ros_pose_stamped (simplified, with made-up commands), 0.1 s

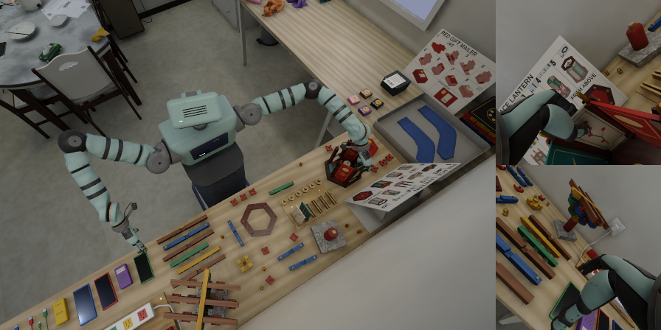R 315 -459 954, 0 0 -100, 100 0 0, 81, tips 13 -10 103, 18 89 104, 3 90 105. L 538 585 938, 7 0 -100, -100 -2 -7, 2, tips 13 -30 105, 18 -43 106, 4 -45 105. Base. Camera 737 -109 2052, -40 19 -90, 50 86 -4
right_pose: {position: {x: 0.3146, y: -0.4593, z: 0.9545}, orientation: {x: -0.707, y: -0.707, z: 0.001, w: 0.002}}
right_gripper: {position: 0.0806}
right_thumb: {thumb_x: 0.0126, thumb_y: -0.0103, thumb_z: 0.1033}
right_index: {index_x: 0.0178, index_y: 0.0890, index_z: 0.1043}
right_middle: {middle_x: 0.0034, middle_y: 0.0896, middle_z: 0.1053}
left_pose: {position: {x: 0.5383, y: 0.5850, z: 0.9382}, orientation: {x: -0.714, y: 0.699, z: -0.025, w: 0.026}}
left_gripper: {position: 0.0018}
left_thumb: {thumb_x: 0.0127, thumb_y: -0.0296, thumb_z: 0.1047}
left_index: {index_x: 0.0178, index_y: -0.0432, index_z: 0.1058}
left_middle: {middle_x: 0.0037, middle_y: -0.0448, middle_z: 0.1051}
base: {forward: 0.0000, left: 0.0000, turn_left: 0.000}

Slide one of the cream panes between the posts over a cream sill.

right_pose: {position: {x: 0.3147, y: -0.4591, z: 0.9546}, orientation: {x: -0.707, y: -0.707, z: 0.001, w: 0.002}}
left_pose: {position: {x: 0.5384, y: 0.5852, z: 0.9377}, orientation: {x: -0.714, y: 0.699, z: -0.025, w: 0.026}}
left_gripper: {position: 0.0044}
left_thumb: {thumb_x: 0.0126, thumb_y: -0.0294, thumb_z: 0.1037}
left_index: {index_x: 0.0178, index_y: -0.0492, index_z: 0.1068}
left_middle: {middle_x: 0.0037, middle_y: -0.0478, middle_z: 0.1051}
base: {forward: 0.0000, left: -0.0002, turn_left: 0.000}
